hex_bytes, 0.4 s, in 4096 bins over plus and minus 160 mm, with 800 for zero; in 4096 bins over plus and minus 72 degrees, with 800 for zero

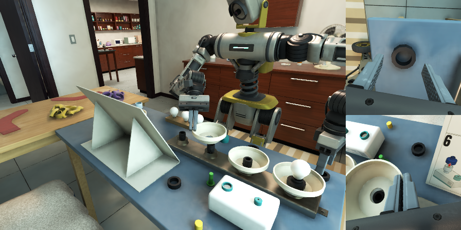R 59 314 602, -12 67 -74, -99 0 16, 3. L 462 403 486, 0 100 0, -81 0 -59, 63. Base. Camera 450, -1 40 92, 100 4 0

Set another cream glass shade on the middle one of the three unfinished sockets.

7AC7C188F8138037E2FFF8008008008008008006D3800800800
